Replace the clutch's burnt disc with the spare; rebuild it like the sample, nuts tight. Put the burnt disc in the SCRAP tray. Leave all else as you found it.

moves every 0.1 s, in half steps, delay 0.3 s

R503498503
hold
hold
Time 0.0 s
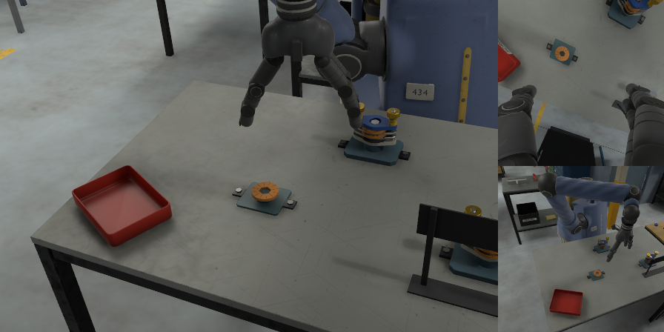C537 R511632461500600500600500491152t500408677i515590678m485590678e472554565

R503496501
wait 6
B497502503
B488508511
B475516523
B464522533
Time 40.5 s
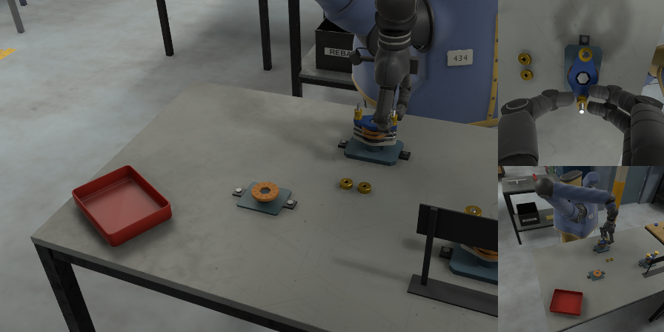C537 R559672511500600500543500590018t500480659i515520660m485520660e482570592

Rt500500499i500499500m500499499
Rt500504497i500497498m500496498
Rt500504496m500496497
Rt500505497i500496498m500494498
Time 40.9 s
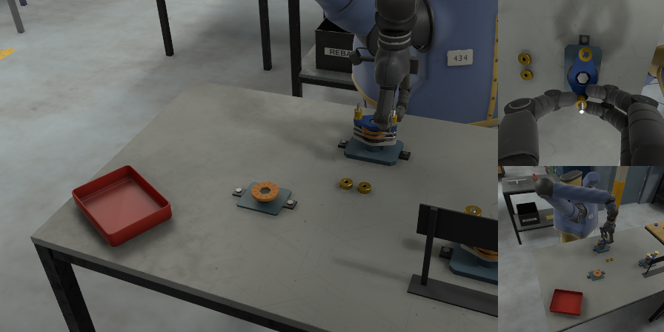C537 R559672512500600500543500590011t500482659i515516660m485516660e482570592

R501486502t500504499
R501468502i500498500
R502452499
R502448499t500503499
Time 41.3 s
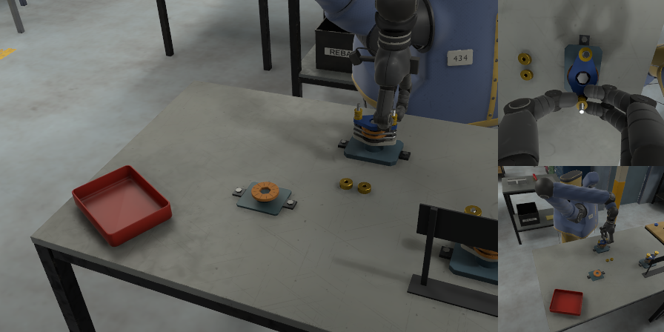C537 R559672512500600500543500590008t500484657i515513658m485516660e482570592

R496454480
R489462446t500501500i500501501m500495498e523484478
R482476412e532486451
R479490388t500501500i500502501
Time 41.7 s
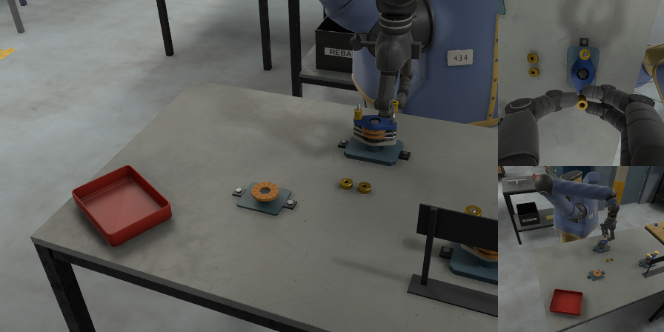C537 R558662510500600500543500590007t500484658i515512658m485516660e486566596

R478512386t500500499m500496499
R480540400t500499500m500497499
R485574431i500501501
R493604471
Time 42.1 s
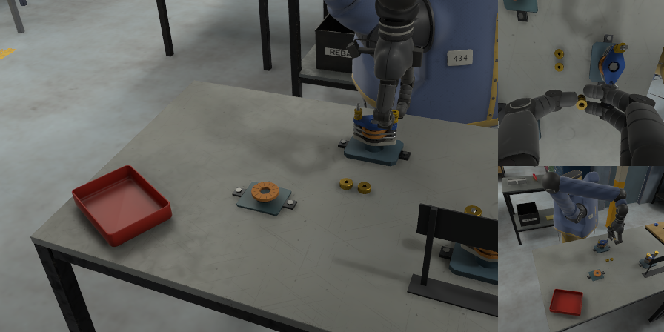C537 R554660488500600501543499590009t500483658i515513659m485516660e495562583

R499614496t500502500
R502598506
R505572507
R504544505
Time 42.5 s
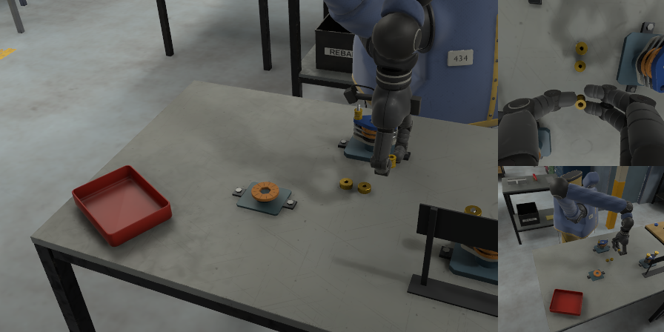C537 R552680478500600501543499590010t500482659i515514660m485515660e493569570

R503522503t500501500i500501500
R501508502m500498499
hold
hold
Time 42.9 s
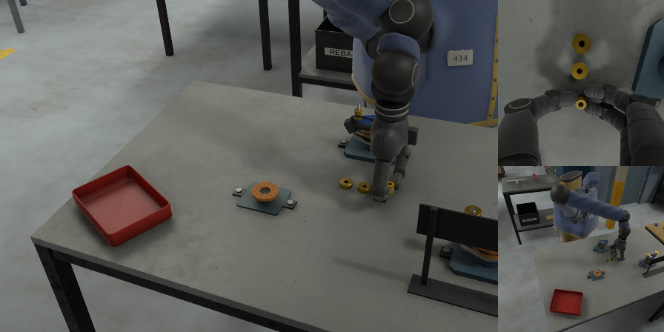C537 R552692479500600500543500590010t500482659i515514660m485515660e490574566

Rt500501499
Rm500499500
R503496503t500500501m500499500
Rt500498500i500502500m500502500
R501494502t500497500i500503500m500503500
R501480502t500496500i500505500m500504500
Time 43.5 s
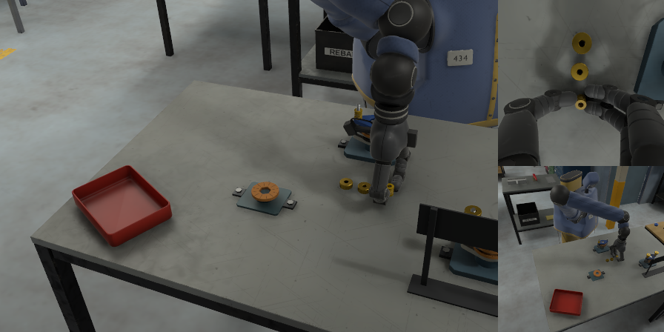C537 R552692479500600500543500590010t500482659i515515660m485515661e490574566

R501456502t500494500i500507500m500507500
R501424502e509480522
R501398502m500503499
R499386513t500500499
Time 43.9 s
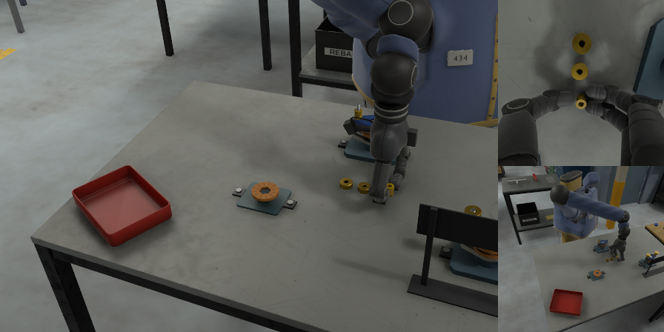C537 R552691479500600500543500590016t500479659i515518660m485518661e490574567

R494386533
R485416566
R478458601
R472490625
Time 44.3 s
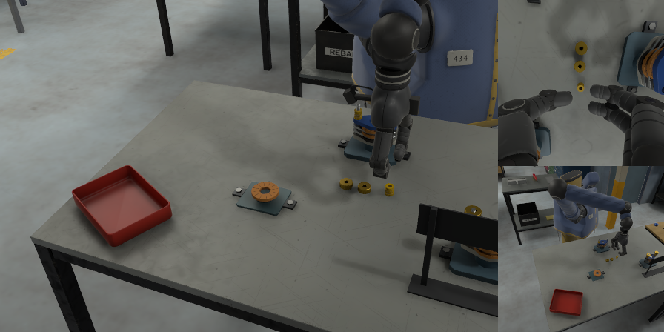C537 R552668480500600500543500590025t500475659i515523660m485523660e494565579

R468500631
R474510618e451526593
R482530595503498501500e469516579
R490548566e471522546
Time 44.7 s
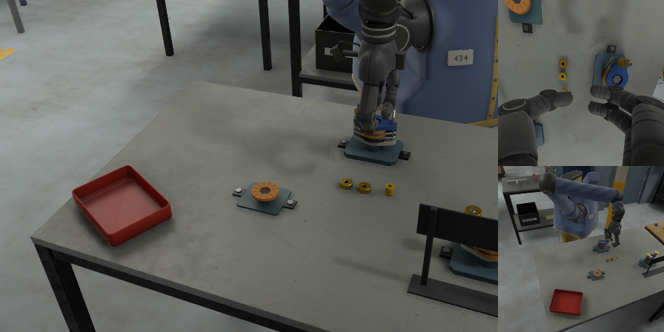C537 R546660502500600499543501590025t500476658i515523660m485523660e483568600

R495556532
R499544509
R501520502
R503502503
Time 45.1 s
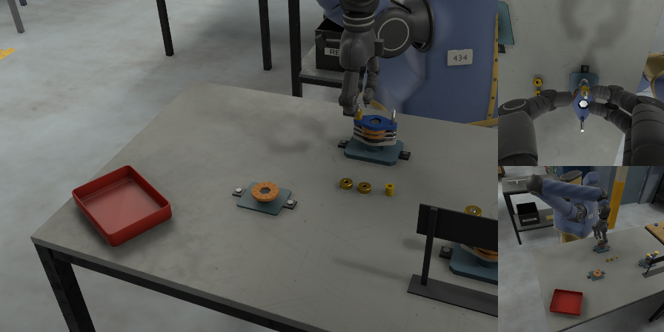C537 R542668519500600499543501590025t500476658i515523660m485523660e476572610

hold
hold
Rt500505500i500495500m500495500
hold
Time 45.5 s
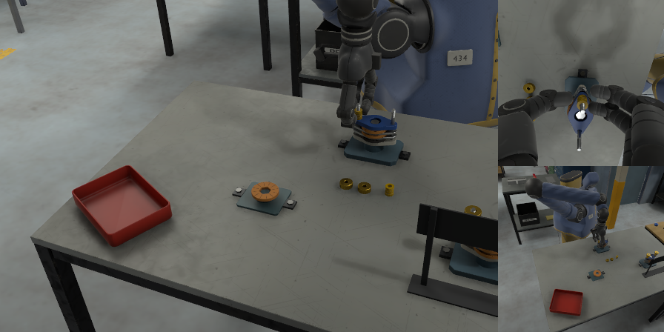C537 R542672519500600500543500590025t500476658i515523660m485523660e476573609

Ri500495500m500495500
Rt500503500i500495500m500495500
hold
Rt500503500
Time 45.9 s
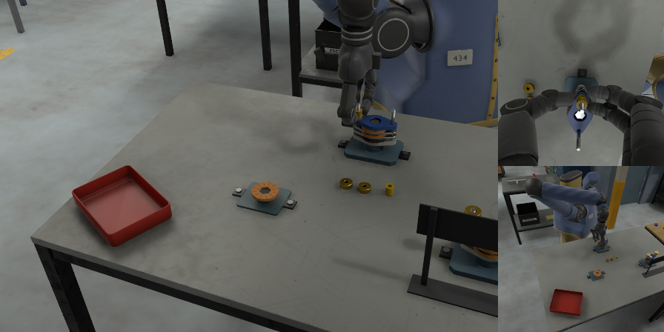C537 R542672519500600500543500590017t500480658i515519660m485519660e476573609

Rt500501499i500499499m500498499
Rt500504497i500497498m500496497
R501488502t500502498i500498499m500497498
R501468502t500503499i500497499m500495498
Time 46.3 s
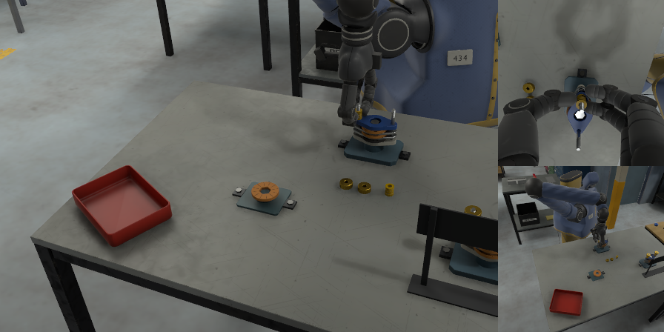C537 R542672519500600500543500590011t500482658i515515660m485516660e476573609

R501454502
R501448502i500498500m500494498
R480454497t500503499i500498500m500494498
R446462489t500502499i500499500e518478536
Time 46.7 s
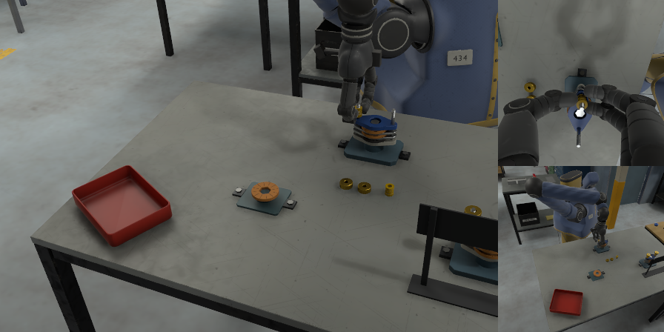C537 R542668519500600500543500590008t500484657i515513658m485516660e478571611

R414476483m500495498e524474544
R390486479t500501500i500501501e512488536
R388512478m500496498
R402542481
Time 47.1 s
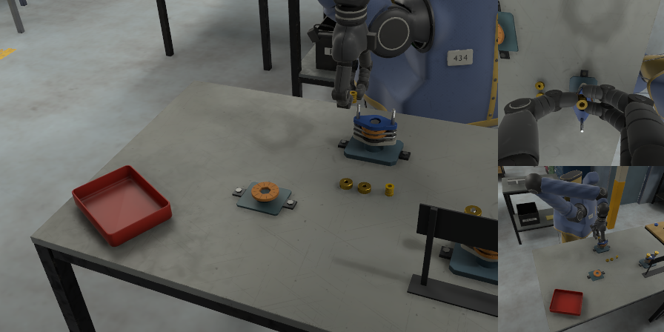C537 R534660518501600500543499590007t500484658i515511658m485515660e482566618

R433576488t500501500i500501501m500497499
R471604497t500500501
R496612501i500502500
R505598502
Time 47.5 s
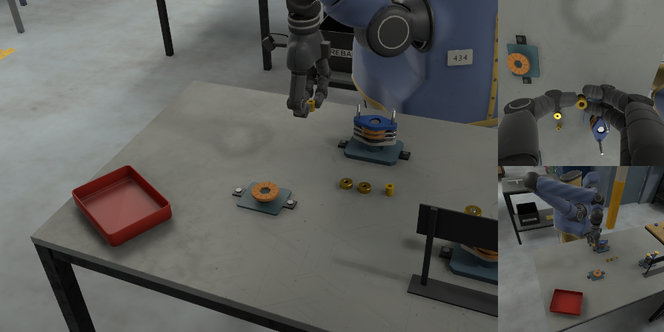C537 R514663514502600500543499590008t500483658i515512659m485515660e479569620

R503572503t500500499i500501500m500498499
R503546503
R503522503
R503506503
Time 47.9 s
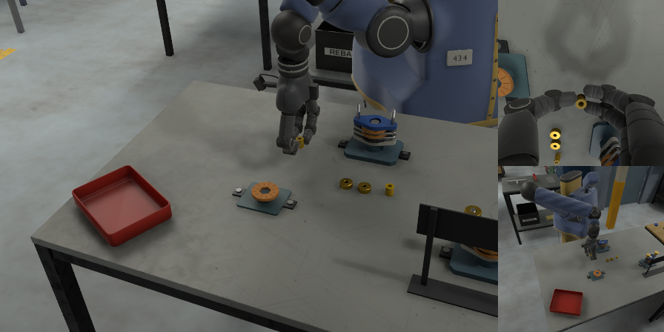C537 R510687513500600501543499590009t500482659i515513659m485515661e468582613

hold
Rt500502500m500498499
Ri500499500
Rt500501500m500499500
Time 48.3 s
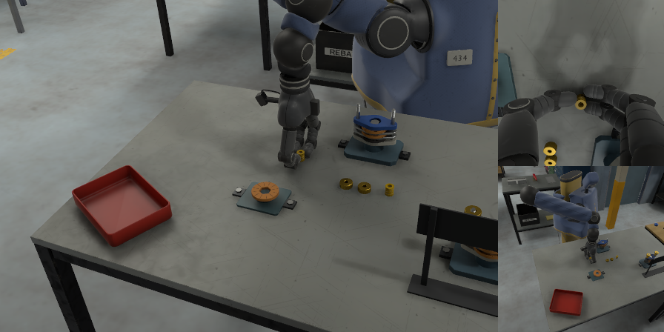C537 R510692513500600500543500590010t500482658i515513659m485515660e467583612

R501496502t500499500i500501500m500499500
Rt500498500i500502500m500501500
R501496502t500497500i500504500m500503500
R501478502t500496500i500505500m500505500
R501446502t500492500i500509500m500509500
R501412502t500486500i500516500m500515499
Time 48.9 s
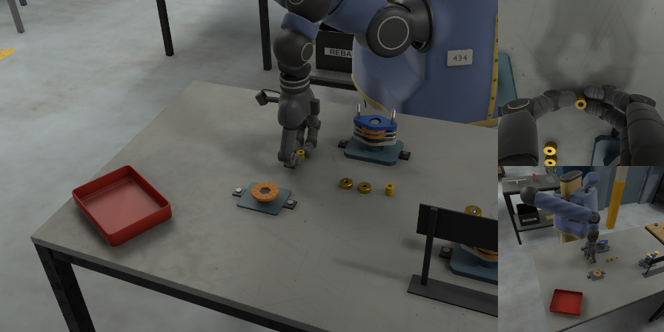C537 R510692513500600500543500590012t500481659i515514659m485516660e467583612

R503390501t500484506i500523511m500521510
R507382502t500482515i500518515m500517514
R512380502t500486515m500510512
R540404503i500506507m500506507
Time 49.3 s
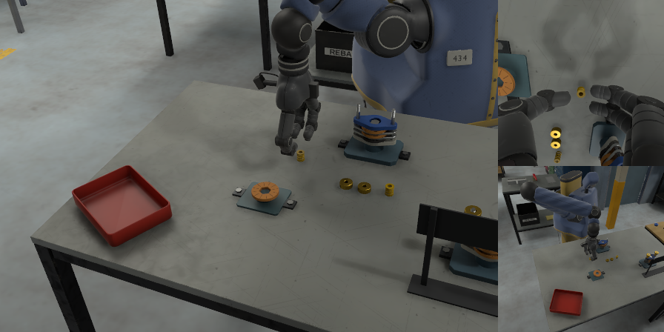C537 R510679513500600500543500590036t500469659i515527660m485528661e470579615

R581442504t500498503e540462493
R612478505
R623494507
R621502508
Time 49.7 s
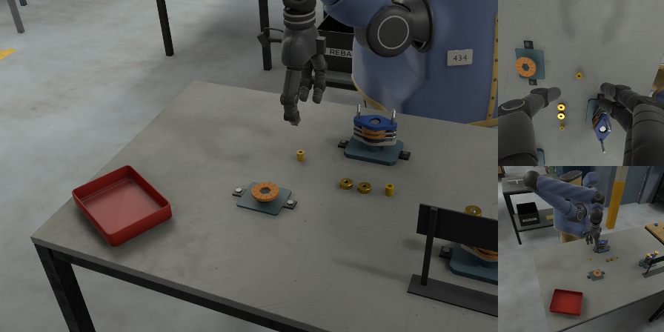C537 R519656513500600500543500590070t500453676i515545676m485545676e484565619

R620508508
R597528507
R558556505e473530453
R520574503e438562443
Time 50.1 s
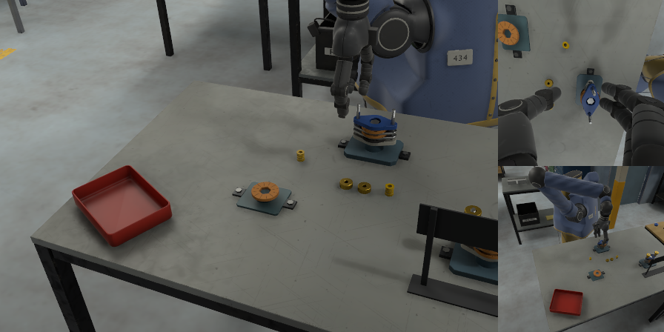C537 R541656514499600500543500590069t500453675i515545677m485545676e488561614

R505578502e433570445
R503562503e453550463
R504528505
hold
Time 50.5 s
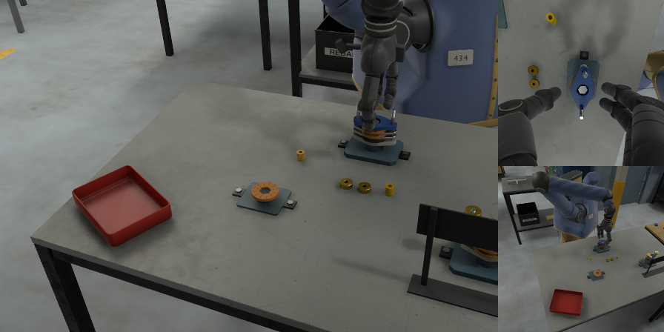C537 R552669514499600500543500590069t500453675i515545677m485545676e485565603

R503496503
hold
hold
Rt500507501i500495501m500496501
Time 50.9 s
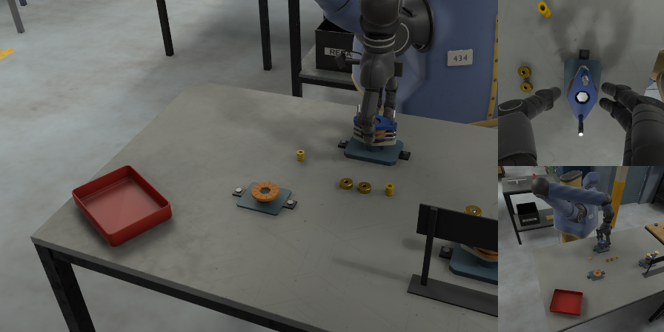C537 R552675515500600500543500590069t500453675i515545677m485545676e480571599

Ri500496502m500496502
Rt500507501i500495501m500495501
Rt500507501i500494501m500494501
Rt500508500i500493500m500493500
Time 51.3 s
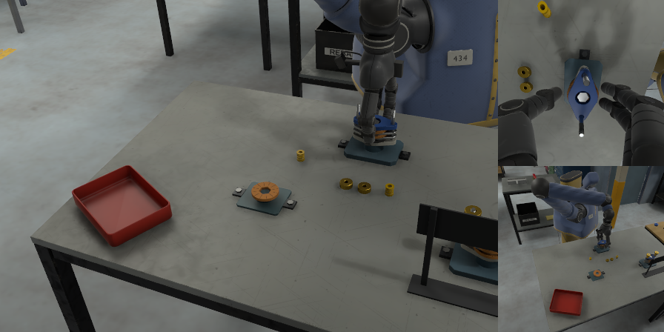C537 R552675514500600500543500590062t500458676i515542678m485543677e480571599

Rt500506500i500493500m500493500
Rt500505500i500493500m500493500
Rt500507500i500493500m500493500
Rt500509499i500492499m500493499
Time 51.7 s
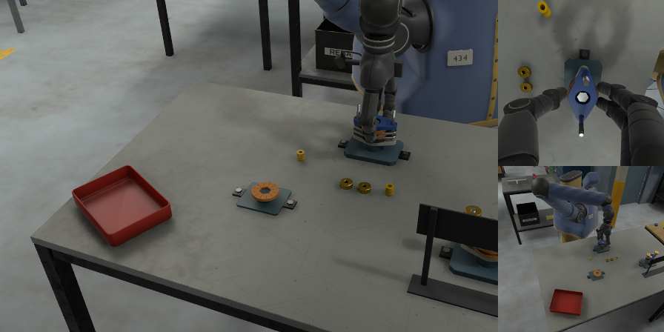C537 R552675514500600500543500590049t500465677i515537678m485537678e480571599

Rt500511498i500490498m500491499
Rt500512497m500490498
Rt500513496
R501494502
R501480502
R501462502
R501450502
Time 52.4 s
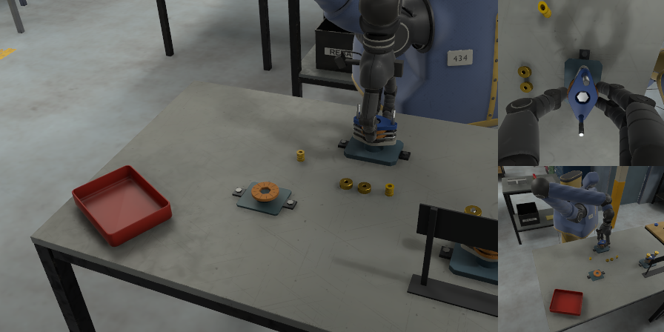C537 R552675514500600500543500590046t500466677i515536679m485535679e480571599

R501446502
R503444501
R501446497
R495456487
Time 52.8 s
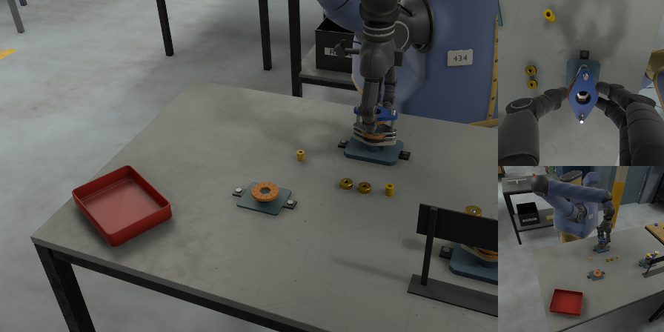C537 R552667514500600500543500590046t500467677i515536679m485535679e482569601

R487468473
R476478449
R468486431
R463494418
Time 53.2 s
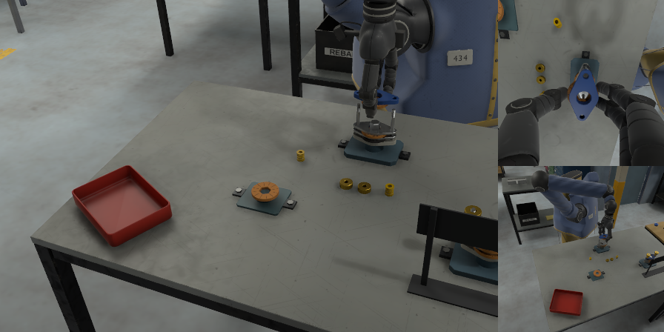C537 R550657511500600500543500590046t500467677i515536679m485535679e487563604

R461500412
R465512422
R470528436
R481552458
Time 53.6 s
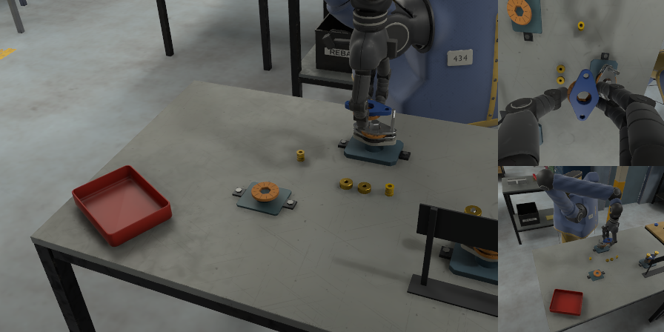C537 R543656494501600501543499590046t500467677i515536679m485535679e492561595

R489574477
R496586491
R501588502
R504574505
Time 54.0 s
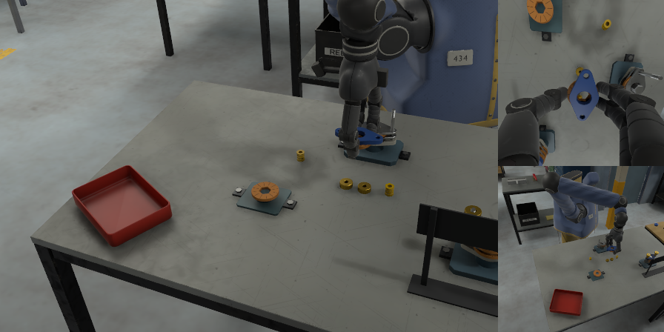C537 R538667483500600501543499590046t500467677i515536679m485535679e491564585

R503556503
R503536503
R501522504
R501510504
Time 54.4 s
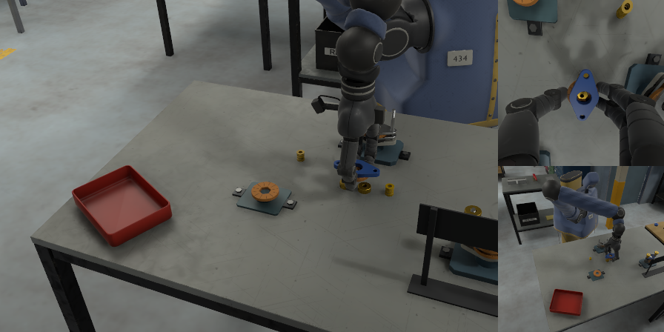C537 R537684483500600500543500590046t500467677i515536679m485535679e486571579

hold
Rt500502499
Rt500504499i500493499
Rt500489498i500509498m500509498
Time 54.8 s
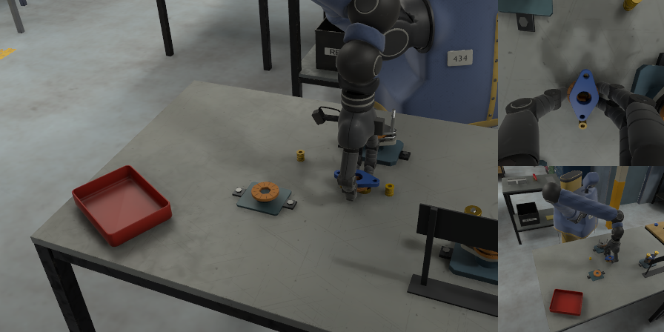C537 R537687483500600500543500590046t500466677i515536679m485535679e485573578

Rt500487498i500511498m500511498
R501494502t500486497i500514497m500514497
Rt500495499i500506499m500508499
R503488501t500501500i500502500m500503500
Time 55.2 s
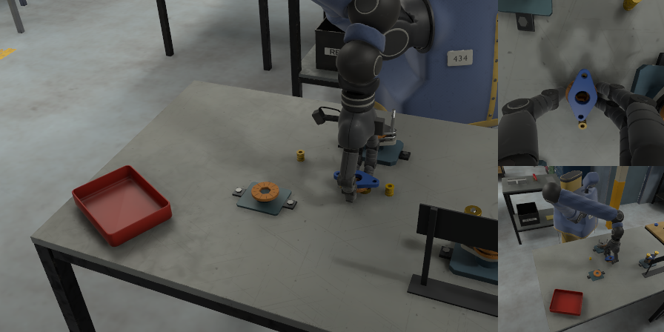C537 R537687483500600500543500590060t500457676i515540677m485539677e485573578

R503464501i500499501m500500501
R501434502
R501408502i500499500m500499500
R502392506
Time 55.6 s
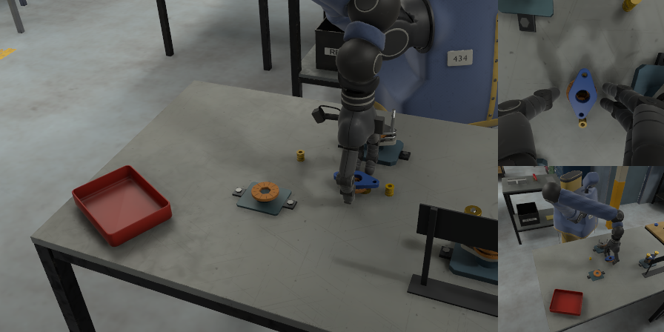C537 R538684483500600500543500590071t500453675i515547677m485546676e485572579

R512390525e527462541
R524404551
R540440583
R550478609
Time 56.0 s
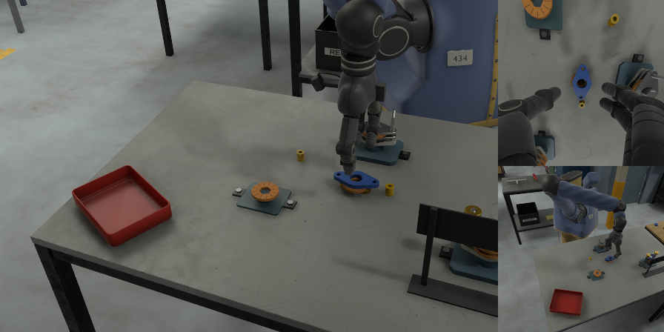C537 R538666484500600500543500590070t500453675i515546677m485546677e490566585

R553508617
R549526607
R533552567
R516576528
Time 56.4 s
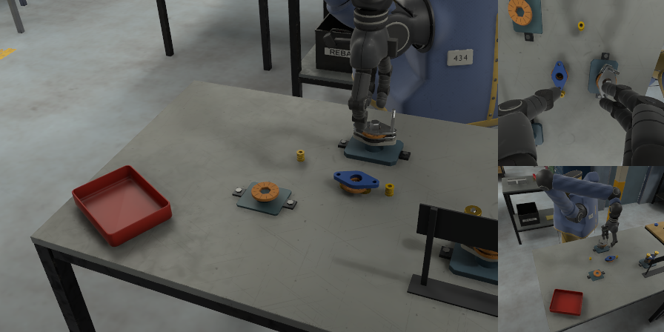C537 R546656503500600499543501590070t500453675i515545677m485546677e490562598

R507590506
R503582503
R501546504
hold
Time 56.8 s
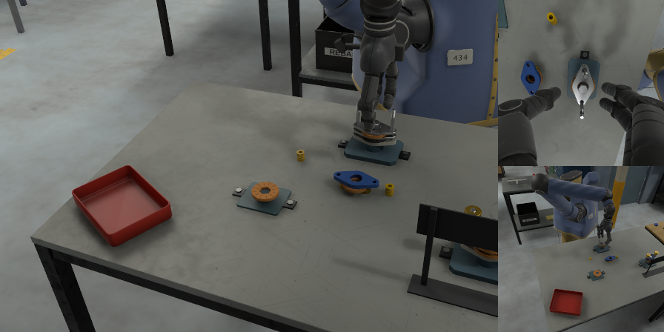C537 R552669514499600500543500590070t500453675i515545677m485546677e483567602

R503498503
R503498503
Rt500506502i500495502m500496502
hold
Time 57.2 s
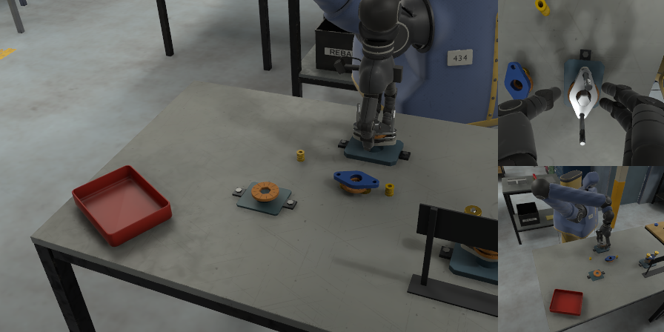C537 R552678514500600500543500590070t500453675i515545677m485546677e479571597

Rt500507501i500495501m500495501
Rt500509500i500493500m500493500
Rt500509500i500493500m500493500
Ri500493500m500493500
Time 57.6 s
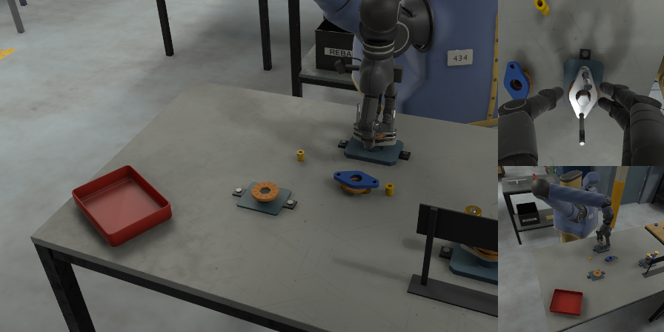C537 R552678514500600500543500590061t500458677i515542678m485543678e479572597

Rt500504500i500493500m500493500
Rt500506499i500492499m500493499
Rt500509499i500491499m500492500
Rt500511498i500490498m500492499
Rt500512497m500491498
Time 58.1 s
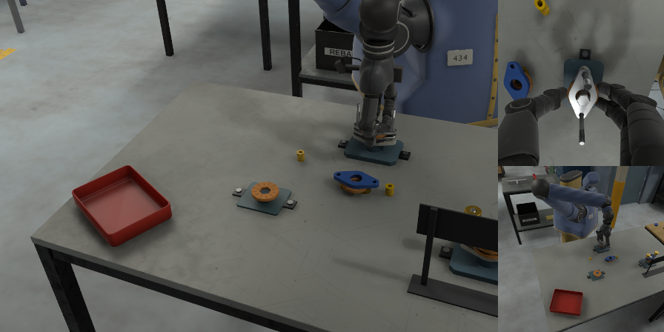C537 R552678514500600500543500590047t500466677i515536679m485535679e479572597

Rt500513496m500490498
hold
R501494502
R501476502
R501454502
R503440501
R503438501
R501438502
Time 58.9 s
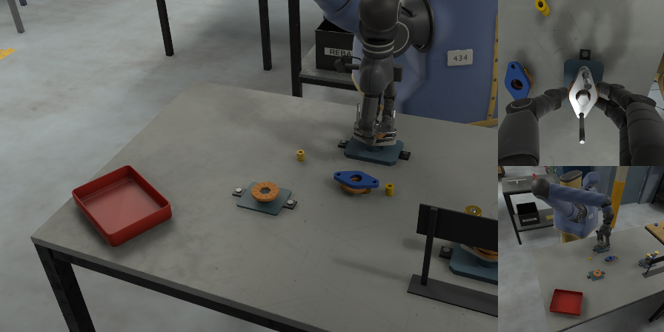C537 R552675514500600500543500590046t500467677i515536679m485535679e480570599

R500438500
R495450487
R487464467
R475478441
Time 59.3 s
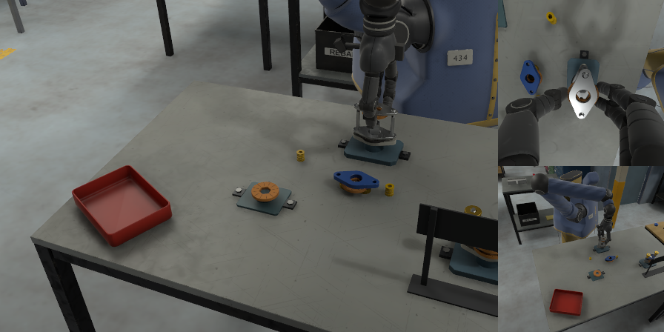C537 R552664514500600500543500590046t500467677i515536679m485535679e483566603

R464488420
R458498409
R458506409
R465524422
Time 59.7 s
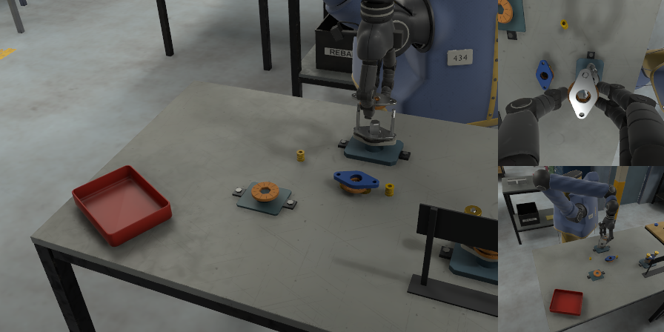C537 R549656507500600500543500590046t500467677i515536679m485535679e489562602

R475546443
R486572469e469540454
R495588487
R499584498
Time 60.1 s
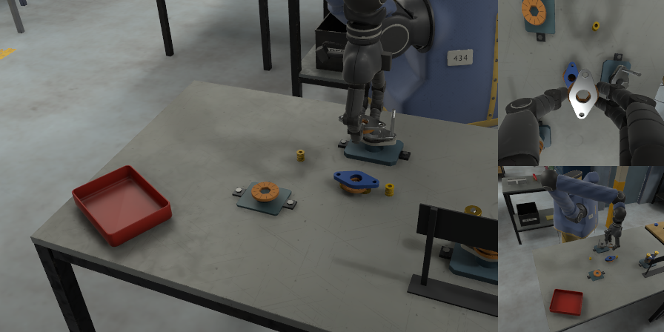C537 R540658488501600501543499590046t500467677i515536679m485535679e494561590

R503568503
R504548505
R501530504
R501510504
